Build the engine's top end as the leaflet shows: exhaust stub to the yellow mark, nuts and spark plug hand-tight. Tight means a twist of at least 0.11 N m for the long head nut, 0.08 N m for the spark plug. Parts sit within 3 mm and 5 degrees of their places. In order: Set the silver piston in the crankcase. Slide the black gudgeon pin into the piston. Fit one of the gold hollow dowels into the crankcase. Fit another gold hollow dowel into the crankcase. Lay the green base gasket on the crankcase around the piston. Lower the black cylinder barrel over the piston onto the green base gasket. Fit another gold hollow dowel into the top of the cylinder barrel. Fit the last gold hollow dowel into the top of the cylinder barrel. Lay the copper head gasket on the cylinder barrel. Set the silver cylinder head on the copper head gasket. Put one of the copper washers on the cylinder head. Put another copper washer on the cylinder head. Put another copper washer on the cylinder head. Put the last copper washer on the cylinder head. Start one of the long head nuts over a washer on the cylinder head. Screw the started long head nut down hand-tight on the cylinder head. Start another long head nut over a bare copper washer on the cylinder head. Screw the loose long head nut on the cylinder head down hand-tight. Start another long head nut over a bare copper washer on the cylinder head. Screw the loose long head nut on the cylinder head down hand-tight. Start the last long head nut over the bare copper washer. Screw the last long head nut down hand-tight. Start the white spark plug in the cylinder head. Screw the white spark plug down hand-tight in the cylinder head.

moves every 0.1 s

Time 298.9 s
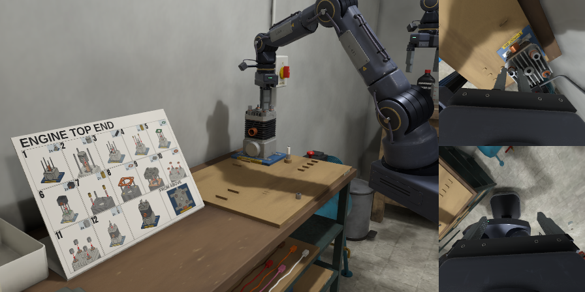C515 R684522586500600500595500530110e748461540 L544556586500600500469500595022e585473524

L501499499500439500500
L501500499500439501500
L501500499501442501478
L501500499500462500500
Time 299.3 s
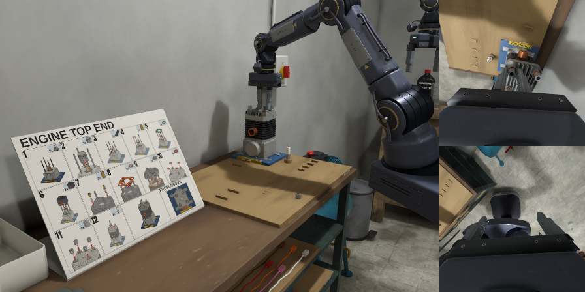C515 R684522586500600500595500530110e748461540 L544557586500600500408500540022e588473526

hold
hold
hold
hold
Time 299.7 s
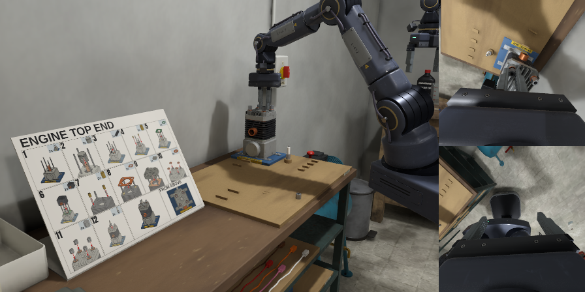C515 R684522586500600500595500530110e748461540 L544557586500600500404500527013e589473527

hold
hold
L501499499500524500500
L501499499500547500500
L501499499500559500500
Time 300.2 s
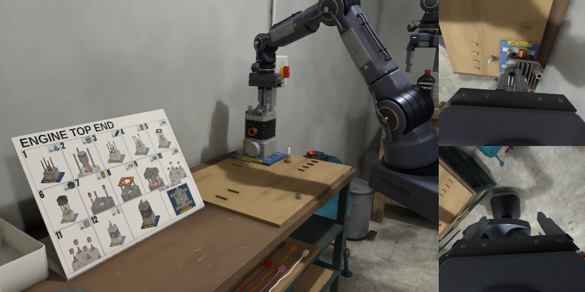C515 R684522586500600500595500530110e748461540 L544557586500600500424500564013e588473526

L500499499500560500500
L500499499500560500500
L500499499500561500500
L500499499500560500500
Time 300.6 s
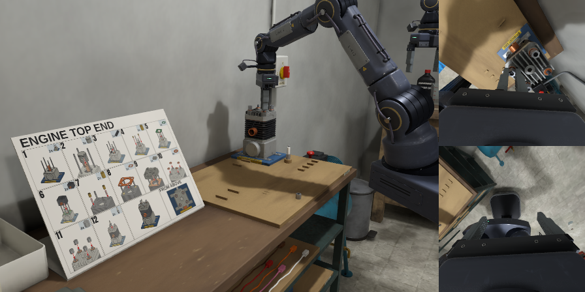C515 R684522586500600500595500530110e748461540 L544557586500600500498500600013e585474523

L500499500500561500500
L500499500500561500500
L500499500500560500500
L500499500500560500500e489505494
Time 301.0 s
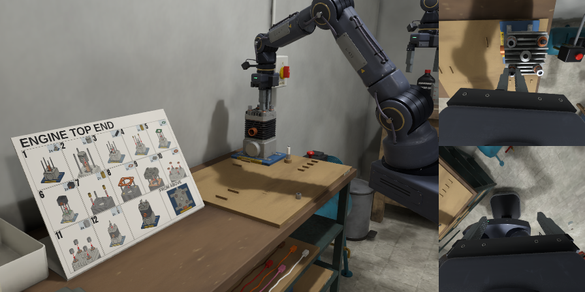C515 R684522586500600500595500530110e748461540 L544557585499600500574501567013e582475521

L500499500500561500500
L500499501500561500500
L501499501500560500500
L501499501500561500500
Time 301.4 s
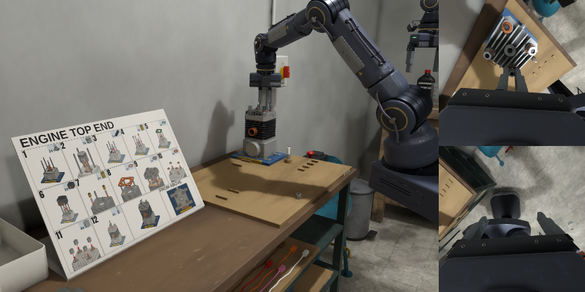C515 R684522586500600500595500530110e748461540 L544557585499600500599501487013e578476518

L501499501500560500500
L501499501500561500500
L502499501500561500500
L502499501500560500500
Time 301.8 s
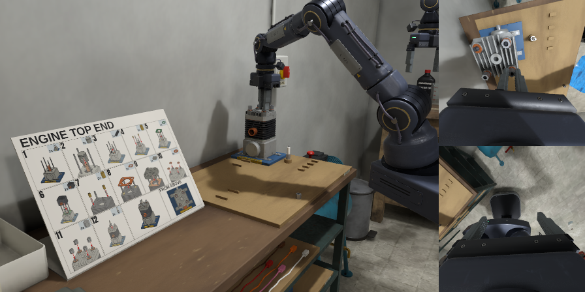C515 R684522586500600500595500530110e748461540 L543557586499600500554500416013e575478516

L502499500500560500500
L502499500499559500500
L502499500499561500500
L502498500500561499500e489509496
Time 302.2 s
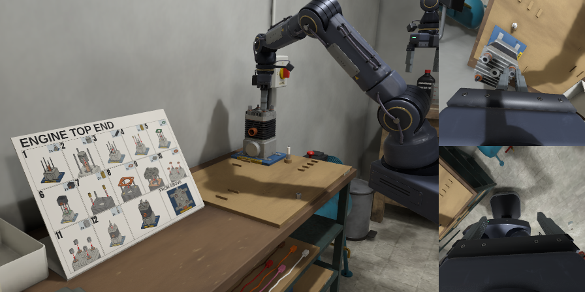C515 R684522586500600500595500530110e748461540 L543557586499600500473500404013e572480515

L502498500500557499510
L502498500500537500509
hold
L502499499
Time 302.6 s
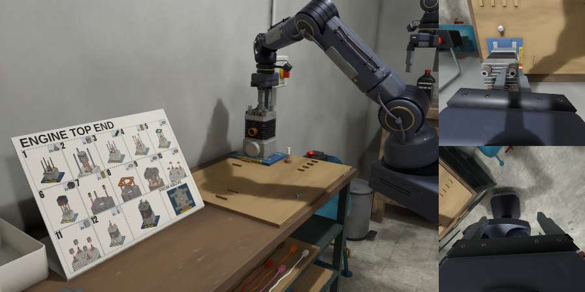C515 R684522586500600500595500530110e748461540 L544557586499600500435500424022e570482513

hold
hold
hold
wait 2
L501499499500476500500
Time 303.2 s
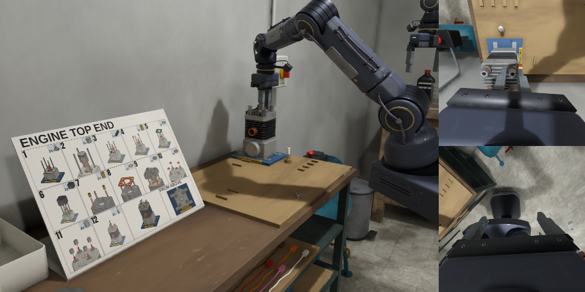C515 R684522586500600500595500530110e748461540 L544557586499600500435500424022e570482513

L501499499500452500500
L501498499500440500500
L501499499500438500500
L501499499500438500500
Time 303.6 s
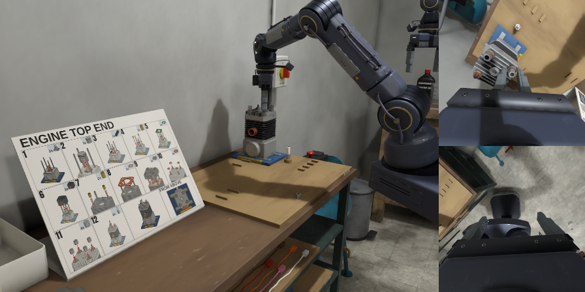C515 R684522586500600500595500530110e748461540 L544557586500600500505500400022e573480515

L501499499500439501500
L501498500501439501500
L501499499501440500500
L501499499500439500500
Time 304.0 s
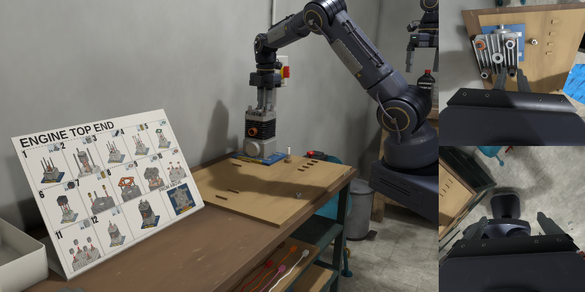C515 R684522586500600500595500530110e748461540 L544557586500600500579500439022e576477517

L501499499500438500500
L501499500500438500500e505498504
L500499499500438500500
L500499499500439500500
